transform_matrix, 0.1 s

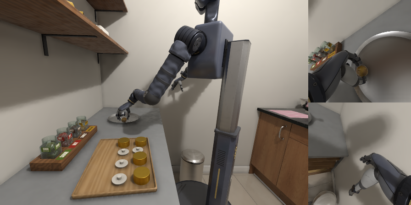R 442 -360 221, 0 0 -100, 100 0 0, 96, tips 15 -12 123, 21 106 124, 4 106 125, -13 107 122, -28 104 102. L 570 218 35, 0 0 -100, -59 -81 0, 43, tips 15 -18 124, 24 -75 126, 6 -75 125, -10 -40 66, -21 -39 59. Base. Camera -249 866 395, 61 -76 -22, -78 -63 2
right matrix: -0.001 1.000 0.000 0.442 1.000 0.001 0.004 -0.360 0.004 0.000 -1.000 0.221; gripper: 0.096; thumb: 0.015 -0.012 0.123; index: 0.021 0.106 0.124; middle: 0.004 0.106 0.125; ring: -0.013 0.107 0.122; little: -0.028 0.104 0.102
left matrix: 0.808 -0.589 0.001 0.570 -0.589 -0.808 0.002 0.218 0.000 -0.002 -1.000 0.035; gripper: 0.043; thumb: 0.015 -0.018 0.124; index: 0.024 -0.075 0.126; middle: 0.006 -0.075 0.125; ring: -0.010 -0.040 0.066; little: -0.021 -0.039 0.059
base: 0.000 0.000 0.000

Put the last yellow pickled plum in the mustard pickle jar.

left matrix: 0.808 -0.589 0.001 0.570 -0.589 -0.808 0.001 0.218 0.000 -0.002 -1.000 0.032; gripper: 0.034; thumb: 0.015 -0.022 0.124; index: 0.024 -0.069 0.126; middle: 0.006 -0.070 0.125; little: -0.020 -0.039 0.059
